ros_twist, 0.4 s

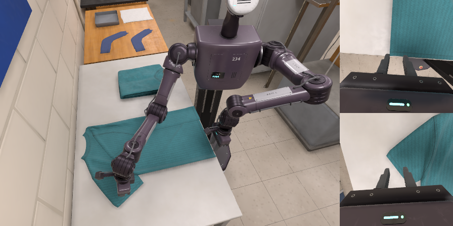R 608 -477 106, 5 -21 -98, -97 -25 0, 33. L 386 -48 95, 4 -16 -99, -97 -24 0, 33. Base. Camera 925 -265 987, -65 0 -76, 0 100 -1

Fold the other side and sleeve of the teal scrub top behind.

right_twist: {linear: {x: 0.014, y: -0.044, z: -0.107}, angular: {x: 0.05, y: 0.02, z: 0.00}}
right_gripper: {position: 0.033}
left_twist: {linear: {x: -0.002, y: -0.001, z: -0.085}, angular: {x: 0.03, y: 0.03, z: 0.00}}
left_gripper: {position: 0.033}
cmd_vel: {linear: {x: 0.000, y: 0.000}, angular: {z: 0.000}}
